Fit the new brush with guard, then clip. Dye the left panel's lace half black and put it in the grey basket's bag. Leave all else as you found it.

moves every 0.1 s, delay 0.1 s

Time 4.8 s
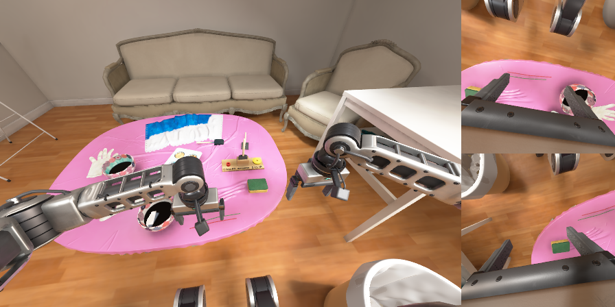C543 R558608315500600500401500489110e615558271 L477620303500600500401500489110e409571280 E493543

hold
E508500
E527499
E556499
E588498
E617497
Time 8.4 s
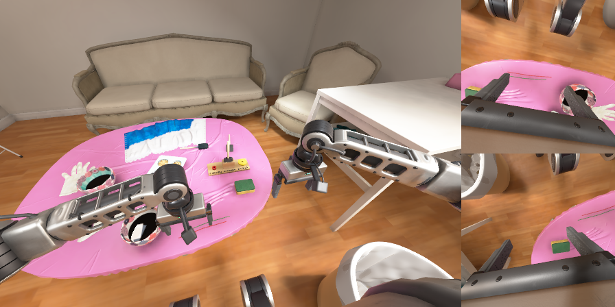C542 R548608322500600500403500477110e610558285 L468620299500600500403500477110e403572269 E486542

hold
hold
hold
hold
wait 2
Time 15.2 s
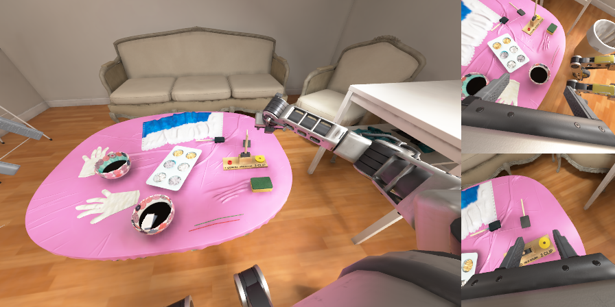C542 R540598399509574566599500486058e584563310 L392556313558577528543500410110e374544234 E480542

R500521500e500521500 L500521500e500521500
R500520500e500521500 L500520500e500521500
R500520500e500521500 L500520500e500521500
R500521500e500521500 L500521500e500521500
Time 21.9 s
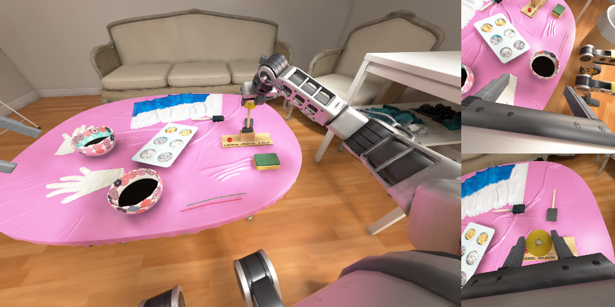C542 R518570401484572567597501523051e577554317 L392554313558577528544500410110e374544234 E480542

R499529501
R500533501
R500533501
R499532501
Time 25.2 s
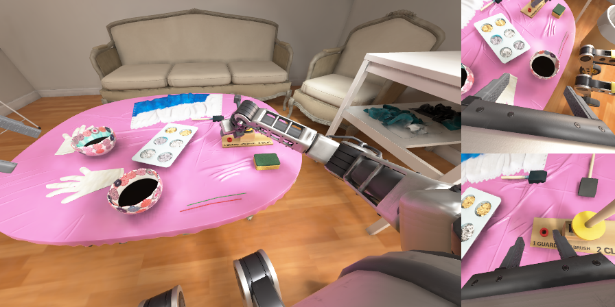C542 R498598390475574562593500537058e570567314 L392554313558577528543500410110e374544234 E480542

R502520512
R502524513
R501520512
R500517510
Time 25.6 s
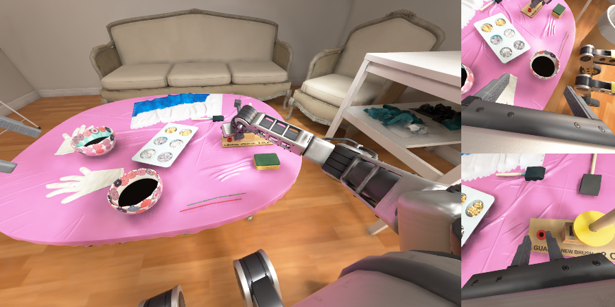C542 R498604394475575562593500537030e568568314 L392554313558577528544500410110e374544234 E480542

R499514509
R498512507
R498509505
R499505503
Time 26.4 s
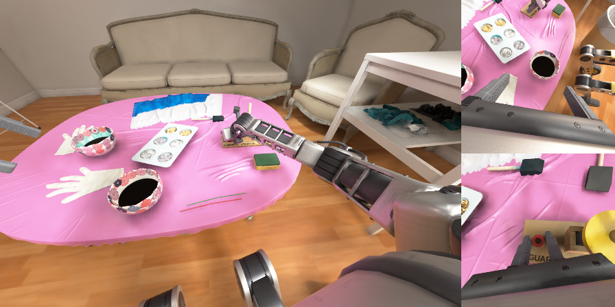C542 R498612399475574562593500537030e563570314 L392554313558577528544500410110e374544234 E480542

hold
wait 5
R500497500
R498481499
R497462498
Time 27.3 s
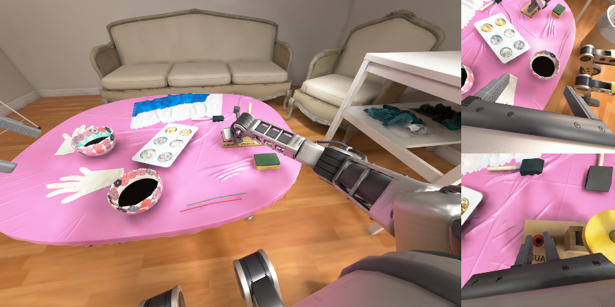C542 R498612398475575562593500537021e563570314 L392554313558577528544500410110e374544234 E480542

R497452498500501500500
R498450499500502500500
R499446500500504500500
R501444501500507500500
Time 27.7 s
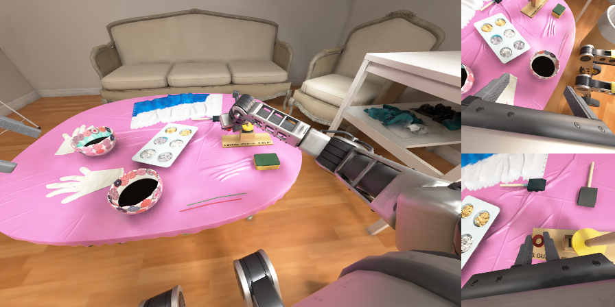C542 R497596398476574562593500536021e564564317 L392554313558577528543500410110e374544234 E480542

R504446502500508500500
R508452502500508500500
R514462502500508500500
R520474502500507500500
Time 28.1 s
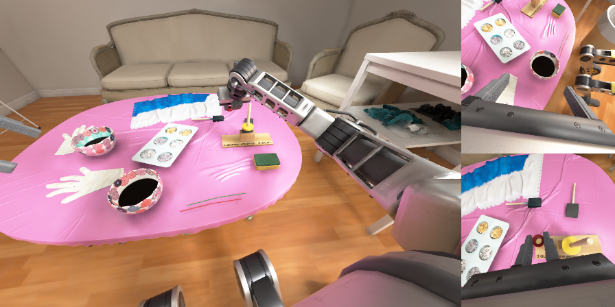C542 R498570398483574565597500526021e562554322 L392554313558577528543500410110e374544234 E480542

R528486502500507500500
R534496502500507500500
R537502502500508500500
R535503501500507500500
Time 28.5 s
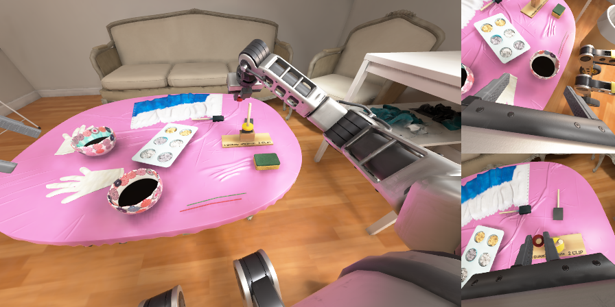C542 R510563399490574566599500515021e567551321 L392554313558577528543500410110e374544234 E480542

R522502501500504500500
hold
hold
hold
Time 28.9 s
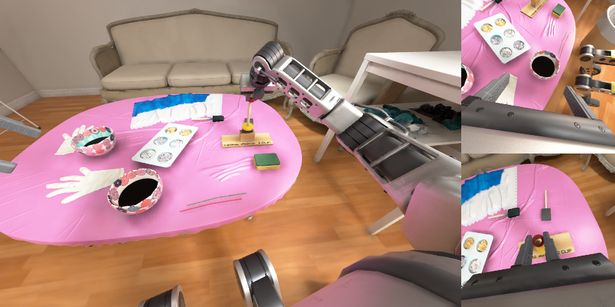C542 R519564399494574567600500509021e573552319 L392554313558577528544500410110e374544234 E480542

hold
R498503499502500500500
R497506499503500500500
R498509500
R500511501
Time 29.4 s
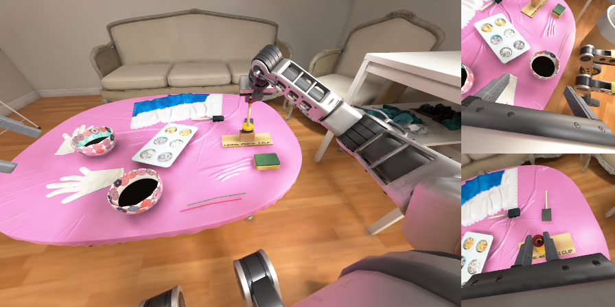C542 R519565399494573569600500509021e573553319 L392554313558577528544500410110e374544234 E480542

R501516501
R500521501
R500528501
R500534501
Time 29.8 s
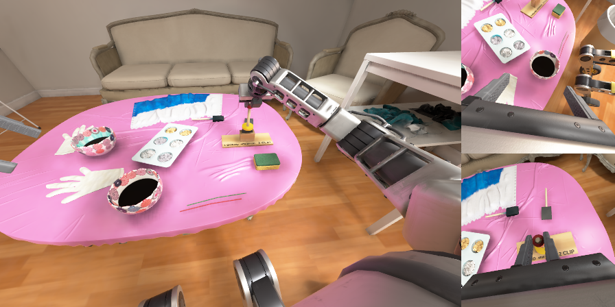C542 R519572400494572569600500509021e574556318 L392554313558577528544500410110e374544234 E480542

R500537501
R499535501
R499529501
R500522501
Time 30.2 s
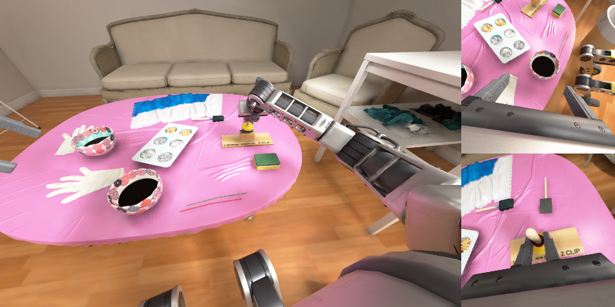C542 R519585400494572569600500509021e575561315 L392554313558577528544500410110e374544234 E480542

R500516500
R499511500
R500513499
R500517499
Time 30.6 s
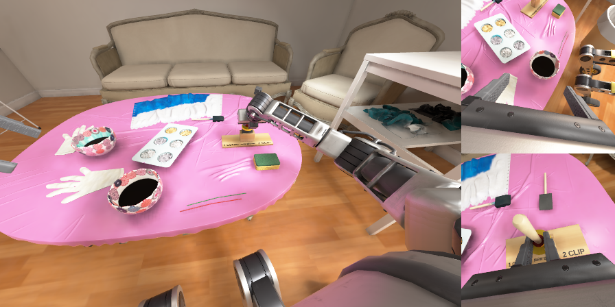C542 R518592401494572570600500508021e575564314 L392554313558577528544500410110e374544234 E480542

hold
hold
R500512498
R500506498497500499500
R500501498
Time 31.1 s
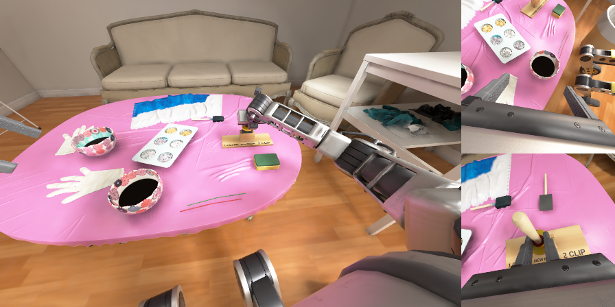C542 R518593401494570571600500508021e575564314 L392554313558577528543500410110e374544234 E480542

R500497498
R500496499
R500496500
hold
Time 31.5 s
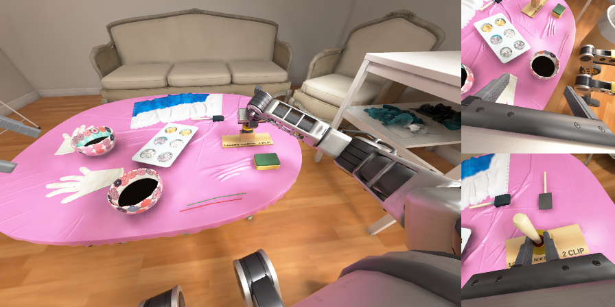C542 R518592400494572569600500508021e574563315 L392554313558577528544500410110e374544234 E480542

hold
hold
R500501500500500500515
R500502500
hold
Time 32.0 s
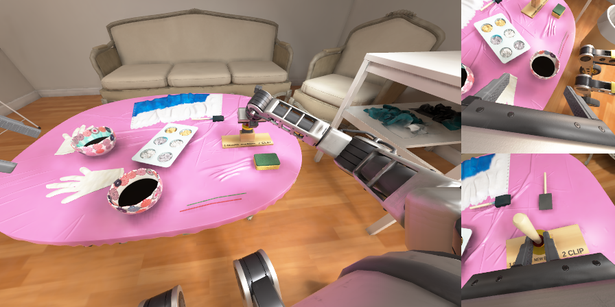C542 R518592400494572569600500508023e574563315 L392554313558577528544500410110e374544234 E480542

R500500500499500500500
R500494501493500499500
R500488502485500499500
R500484501481500499500
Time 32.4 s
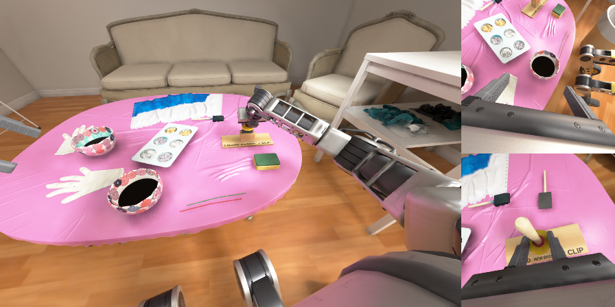C542 R519591400495575566600499508036e573562315 L392554313558577528543500410110e374544234 E480542

R501484500481500498500
R500484501481500498500
R500485501483500498500
R500490500489500499500
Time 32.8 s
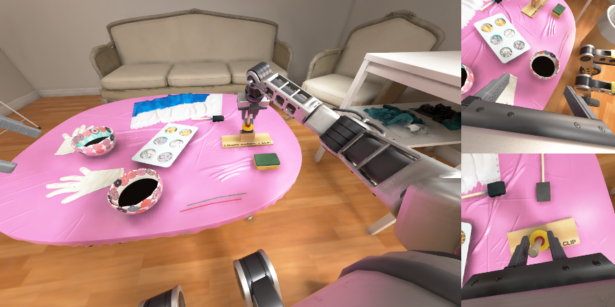C542 R519584401497591542600500508036e563552322 L392554313558577528544500410110e374544234 E480542

hold
hold
hold
hold
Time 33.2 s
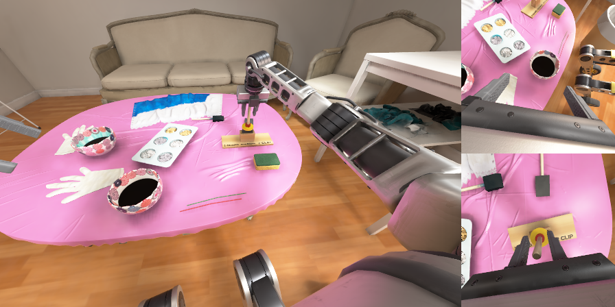C542 R519582401497594533600500509036e558548324 L392554313558577528544500410110e374544234 E480542

R500501500500500500464
hold
R500500500
hold
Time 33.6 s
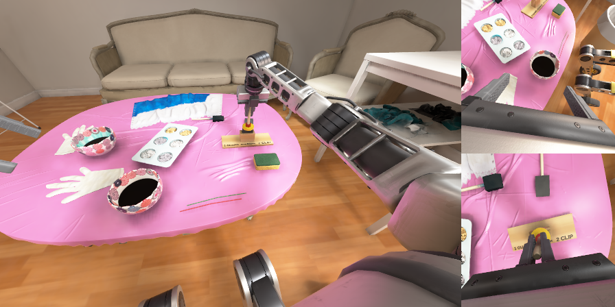C542 R519582401497594533600500509011e558548324 L392554313558577528544500410110e374544234 E480542

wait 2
R500496500
R500490500
R500481499
R499474499
R496470496501498500500
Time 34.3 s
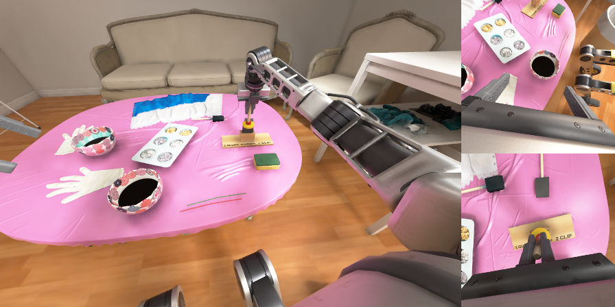C542 R519578401497594533600500509011e558546324 L392554313558577528544500410110e374544234 E480542

R490470491501495500500
R481472483502489501500
R471476474504482502500
R465481467505477502500
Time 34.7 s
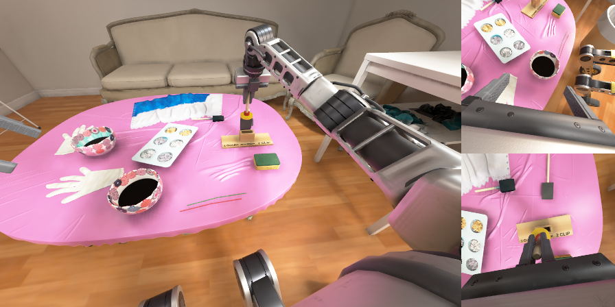C542 R514565397494594535599500517011e558542325 L392554313558577528543500410110e374544234 E480542

R461484464505476502500
R459486463504476503500
R459490463504475503500
R459493462504475504500
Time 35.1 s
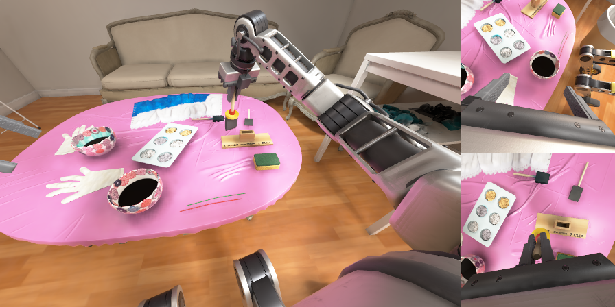C542 R498558382479590537587500549011e560544324 L392554313558577528543500410110e374544234 E480542

R459496462504475504500
R459499461503475505500
R458502461503475505500
R459502460503475505500
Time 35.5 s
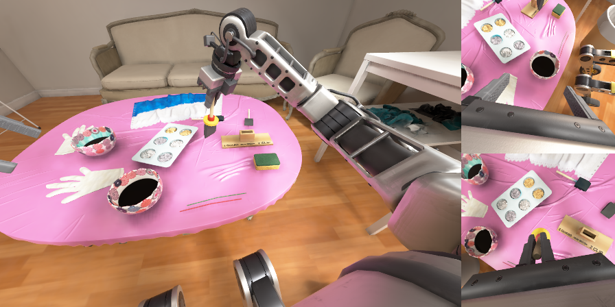C542 R480556365460586531563501578011e557547324 L392554313558577528543500410110e374544234 E480542

R459503460503475505500
R459503460502475505500
R460502459501475506500e477511497
R460502458500475506500
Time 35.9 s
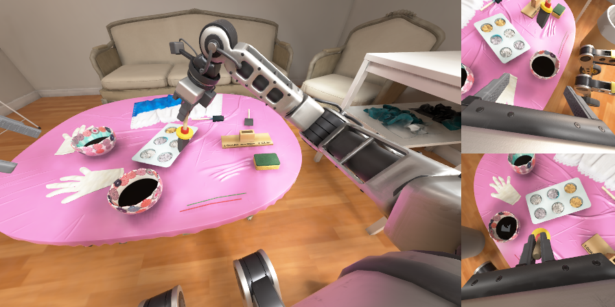C542 R464557350447582519534500594011e551551324 L392554313558577528543500410110e374544234 E480542

R460502459500475506500
R461503459500475506500
R462503459500476506500
R470501468500481505500
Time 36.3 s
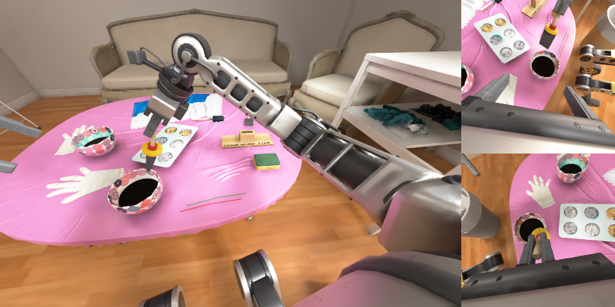C542 R447558333437577497497501600011e540555322 L392554313558577528543500410110e374544234 E480542

R486500484
R498500497500498501500
hold
hold
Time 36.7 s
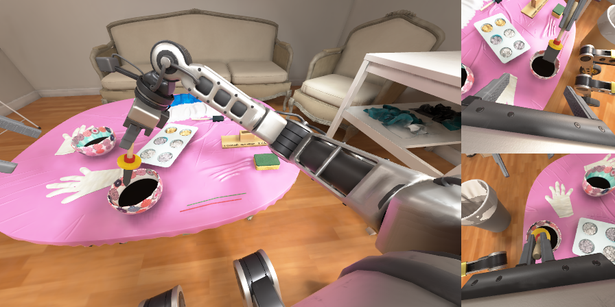C542 R437558322435574483475500597011e533556320 L392554313558577528543500410110e374544234 E480542

hold
R500516500
R501532500500500499500
R501538500
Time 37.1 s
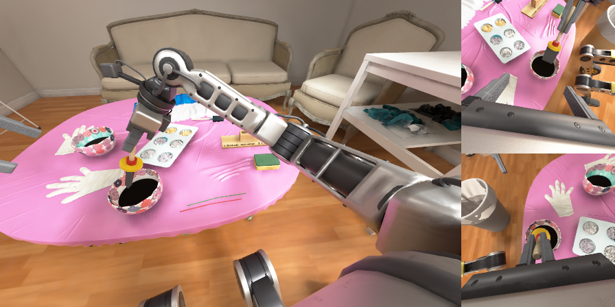C542 R437563322435574483475500597011e534557320 L392554313558577528544500410110e374544234 E480542

R501534501500500499500
R501530501e504518493
R501526500
R500524500
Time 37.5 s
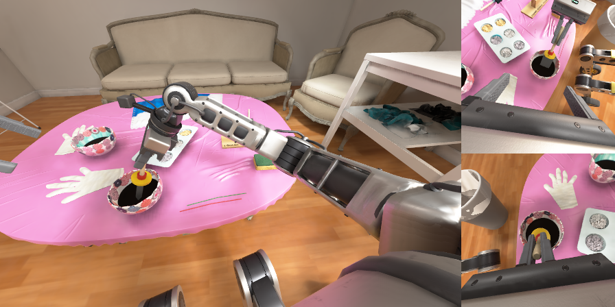C542 R437577322436575483475501597011e537565317 L392554313558577528544500410110e374544234 E480542

R500521500
R500513500
R500505500
hold
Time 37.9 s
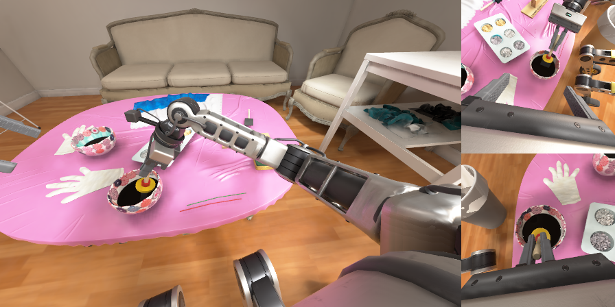C542 R437584322436575483475500597011e538569315 L392554313558577528544500410110e374544234 E480542

hold
hold
R500497500
R501483500
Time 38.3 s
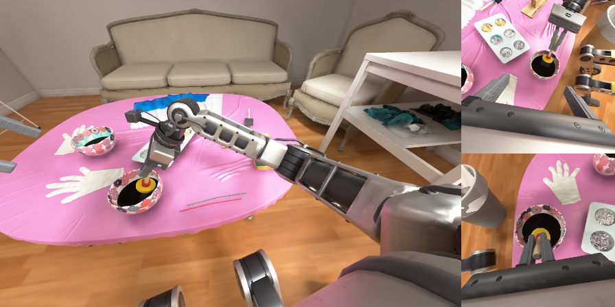C542 R437584322436575483475500597011e538569315 L392554313558577528543500410110e374544234 E480542

R501468500
R502461500
R502461500
R502461501
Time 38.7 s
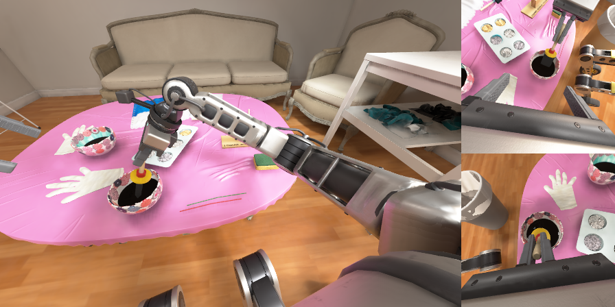C542 R438571322436575483475500597011e537564318 L392554313558577528543500410110e374544234 E480542

R501464501
R501478500
R503493503500502500500
R517500518500512502500
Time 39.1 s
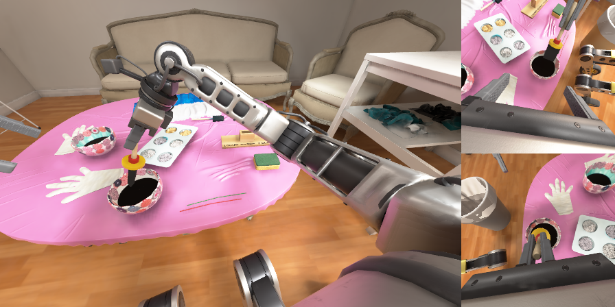C542 R439559322436575483475500597011e535556321 L392554313558577528543500410110e374544234 E480542

R532501534500522504500e537513501
R541501541500527505500e543514499
R542501542500528504500e542511497 L502500501
R542501543501528504500 L515500507
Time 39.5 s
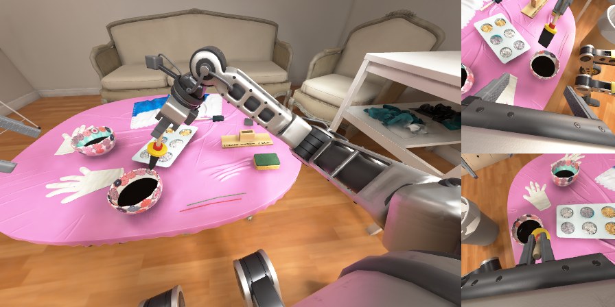C542 R453559336430571505507500600011e548560321 L392554313558577528544500410110e374544234 E480542

R543501543502528504500 L530500513
R544501543503528504500 L537500516
R544502543503528503500 L538499516
R544502543503528503500 L537499517
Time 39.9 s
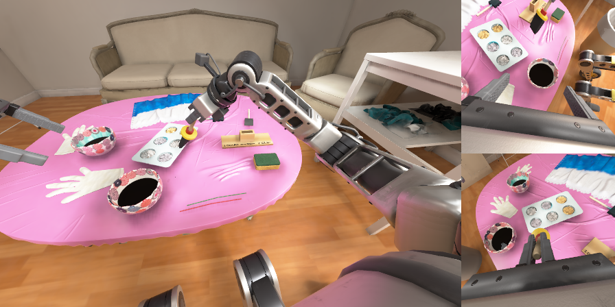C542 R472560355434566537548499588011e564563318 L405554318558577528544500410110e376545238 E480542

R545501542503528503500 L537499516
R546501542503528503500 L537499516
R546501541503528503500 L537500516501500499500
R546502541503529503500 L537500516
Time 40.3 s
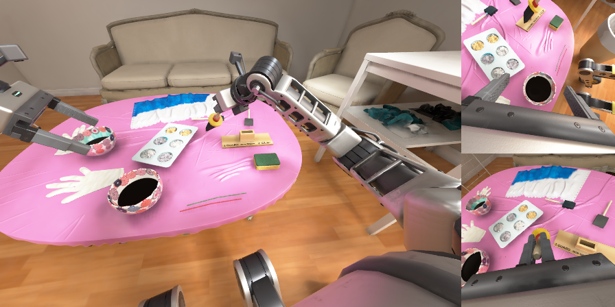C542 R491560373453561563579498561011e574563315 L421554325558577528543500410110e379546246 E480542

R544501538503527503500 L535500515
R528501523502516502500 L522500510
hold
R500499500 L499499500500500500500
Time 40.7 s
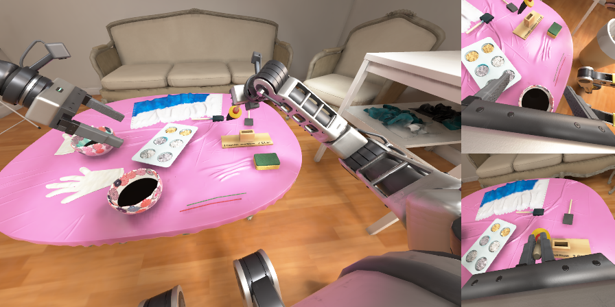C542 R506561385472558577594500535011e577564313 L433554330558576528543500410110e384547254 E480542

R499499499500500500500
R499500500
R499500500 L500500500
hold
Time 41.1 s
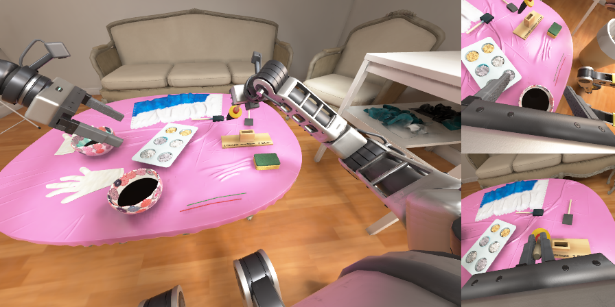C542 R506561385472558577594500534011e577564313 L433554330558576528543500410110e384547254 E480542

B497500500
B492500500
B485500501
B479500501
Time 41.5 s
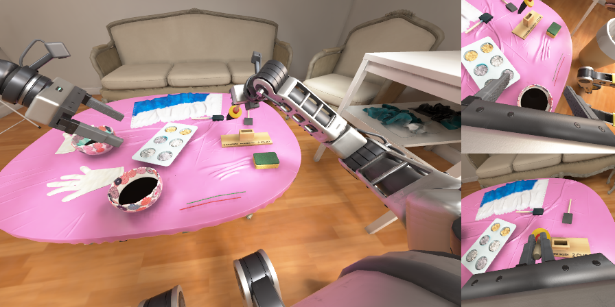C542 R506561385472558577594500534011e577564314 L433554330558576528543500410110e384547255 E480542

B473500502
B467500502
B461500502
B456500502
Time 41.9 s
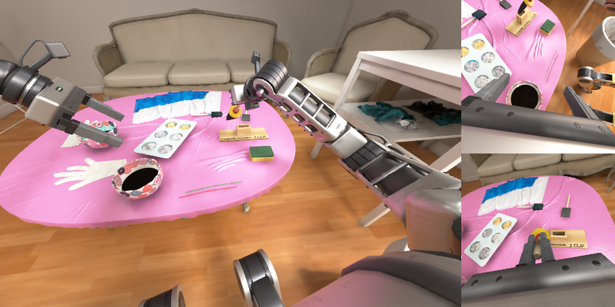C542 R506561385472558577594500534011e576564315 L433554330558576528543500410110e383547256 E480542

B452500502
B448500503
B443500503
B439500503
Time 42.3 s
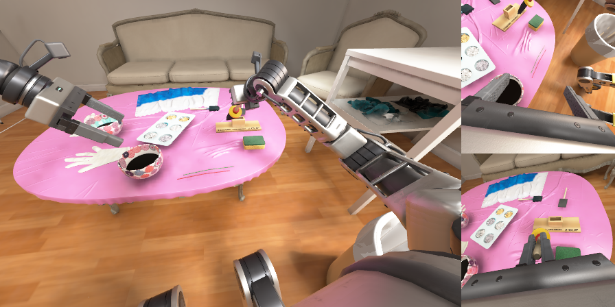C542 R506561385472558577594500534011e576564316 L433554330558576528543500410110e383547257 E480542

B436499503
B434499504
B431500504
B429500504
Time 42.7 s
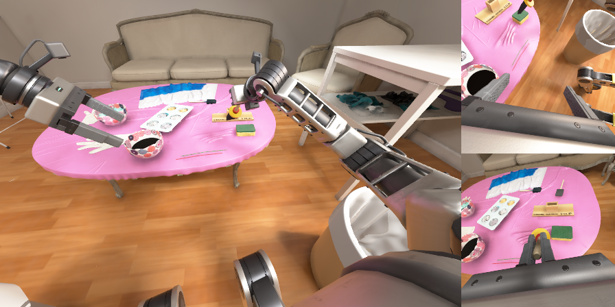C542 R506561385472558577594500534011e576564317 L433554330558576528543500410110e383547258 E480542

B427500504
B426500504
B426500504
B426500504
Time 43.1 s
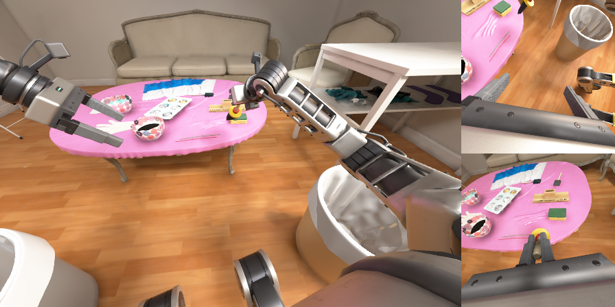C542 R506561385472558577594500534011e576564317 L433554330558576528543500410110e383547258 E480542

B427499504
B428499504
B429500503
B431500503
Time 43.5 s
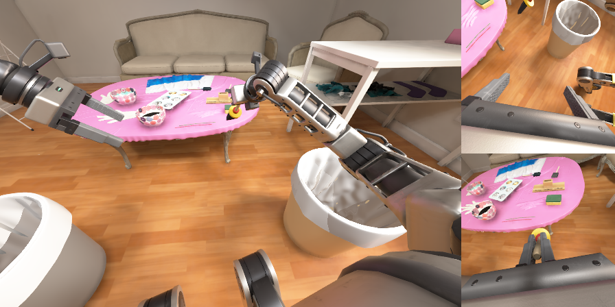C542 R506561385472558577594500534011e577564313 L433554330558576528543500410110e384547254 E480542

B434500504
B438500504
B441500503
B445500502
